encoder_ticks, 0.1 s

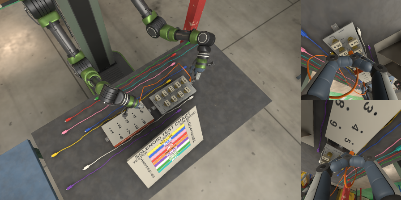R joints -4 34 90 35 -83 161, 689 -73 951, 1 31 -95, -80 -57 -20, 0, tips 0 -12 146, 12 -21 98, -12 8 143. L joints 16 43 76 45 -85 147, 737 287 969, 8 -31 -95, 84 -50 23, 0, tips 0 15 146, 12 22 98, -12 -5 142. Torso joints 538. Base. Camera 1035 -244 1979, -30 23 -93, 58 81 1
2002,2437,3071,2443,1109,3879,0,0,-12,146,12,-21,98,-12,8,143,2235,2538,2915,2559,1077,3717,0,0,15,146,12,22,98,-12,-5,142,538,0,0,2048

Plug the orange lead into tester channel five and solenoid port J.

2036,2411,3018,2559,1178,3842,0,0,0,140,12,-21,98,-12,-7,135,2246,2524,2830,2657,1142,3680,0,0,4,142,12,21,97,-12,9,134,539,0,0,2048
